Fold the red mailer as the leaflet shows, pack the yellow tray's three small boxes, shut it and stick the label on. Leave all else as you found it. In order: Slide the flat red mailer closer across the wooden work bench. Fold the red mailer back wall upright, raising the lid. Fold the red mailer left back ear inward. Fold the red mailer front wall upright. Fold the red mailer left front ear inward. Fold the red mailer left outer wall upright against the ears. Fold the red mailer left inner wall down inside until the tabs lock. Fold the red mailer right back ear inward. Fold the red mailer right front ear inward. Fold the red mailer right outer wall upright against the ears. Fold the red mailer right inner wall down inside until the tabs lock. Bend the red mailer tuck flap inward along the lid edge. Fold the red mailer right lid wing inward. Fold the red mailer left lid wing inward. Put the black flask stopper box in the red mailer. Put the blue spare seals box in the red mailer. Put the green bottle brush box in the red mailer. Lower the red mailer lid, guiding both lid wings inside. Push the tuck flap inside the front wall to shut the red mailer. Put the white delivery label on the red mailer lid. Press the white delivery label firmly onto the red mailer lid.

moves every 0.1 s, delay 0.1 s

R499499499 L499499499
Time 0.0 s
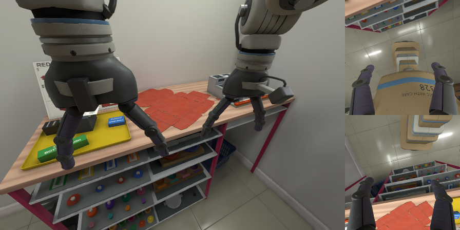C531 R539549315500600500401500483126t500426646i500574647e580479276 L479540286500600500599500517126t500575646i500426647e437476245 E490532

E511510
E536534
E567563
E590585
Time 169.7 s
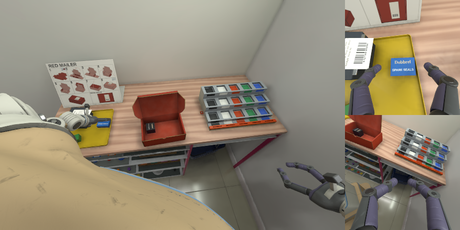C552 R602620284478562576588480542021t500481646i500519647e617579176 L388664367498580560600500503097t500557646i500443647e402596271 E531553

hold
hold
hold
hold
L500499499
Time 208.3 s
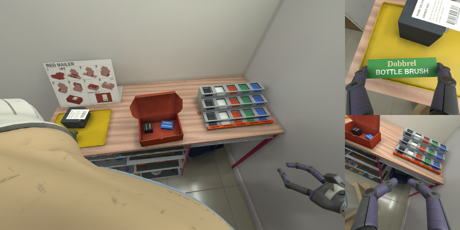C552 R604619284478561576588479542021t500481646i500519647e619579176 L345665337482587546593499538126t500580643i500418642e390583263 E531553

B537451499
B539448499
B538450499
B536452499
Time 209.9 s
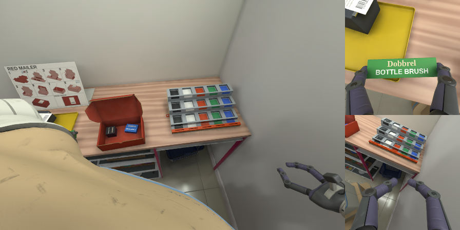C552 R602620284478562576588480542021t500481646i500519647e617579176 L343664337481587546593500538126t500579643i500418642e387583263 E531553

L520491500499503503500
L541483501497506506500
L550479500497506507500
L551479500498506506500
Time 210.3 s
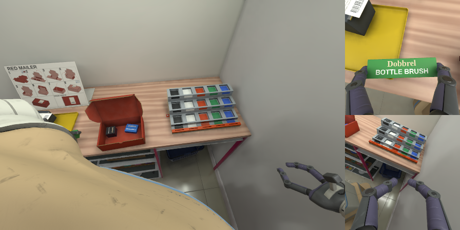C552 R603620284478562576588480542021t500481646i500519647e617579176 L352661337479587545594505534126t500579643i500418642e391585257 E531553

L551480501498506505500
L550481502499506504500e509504488
L550484503500505502500e509505491
L551489502501505501500e512508494
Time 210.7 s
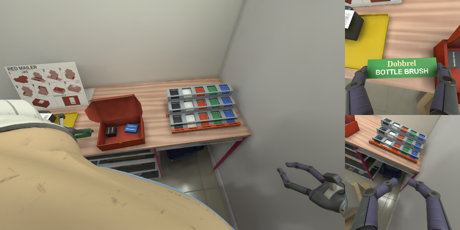C552 R602620284478562576588480542021t500481646i500519647e617579176 L372653338475586544596514526126t500579643i500418642e395588250 E531553

L552495503501504500500e516511496
L552501503501503498500e518512497
L552504504502503497500e518512498
L553505505502502496500e517511499
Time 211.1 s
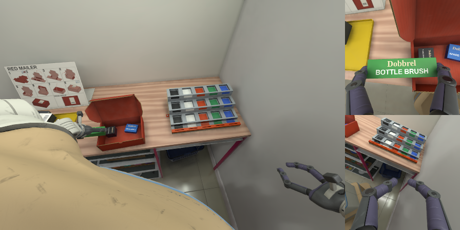C552 R602620284478562576588480542021t500481646i500519647e617579176 L394651339477586546597514521126t500579643i500418642e401592248 E531553

L551504504501501494500e515510501
L550504504501501493500
L546510503501501493500
L542517503501501493500
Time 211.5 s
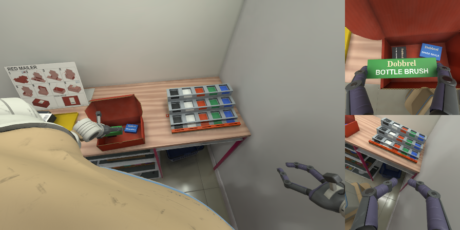C552 R602620284478562576588480542021t500481646i500519647e616579176 L416653341485586548598507520126t500579643i500418642e408596249 E531553

L527528502501500495500
L510536500e499503509
L501536499
L498529499
